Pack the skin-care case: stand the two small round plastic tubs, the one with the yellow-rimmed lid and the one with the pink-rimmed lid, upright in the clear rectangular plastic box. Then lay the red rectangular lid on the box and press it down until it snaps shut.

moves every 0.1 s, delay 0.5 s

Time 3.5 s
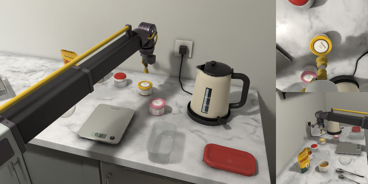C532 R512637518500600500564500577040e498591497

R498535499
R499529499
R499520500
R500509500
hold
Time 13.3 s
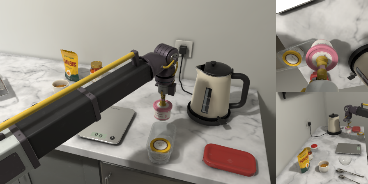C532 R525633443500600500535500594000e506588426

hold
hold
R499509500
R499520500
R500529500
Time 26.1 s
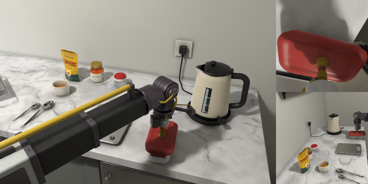C532 R523651425500600500524500403040e503604410

R500474500
R500462500
R500451500
R500448500
R500454500
R500466500
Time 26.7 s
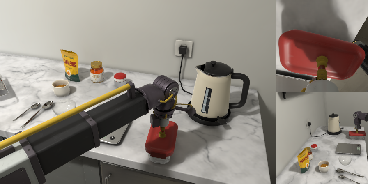C532 R523648425500600500524500403040e503600410

R500481500
hold
hold
hold
hold
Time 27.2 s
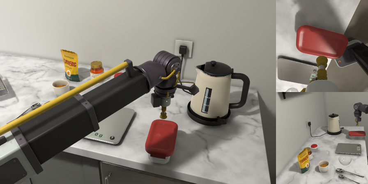C532 R523626425500600500524500403040e504581410

hold
hold
hold
hold
hold
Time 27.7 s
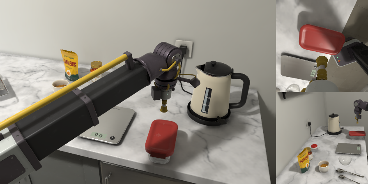C532 R523623425500600500524500403040e504580410

hold
hold
hold
hold
hold
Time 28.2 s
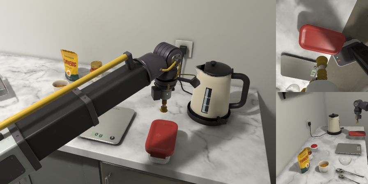C532 R523623425500600500524500403040e504580410

done
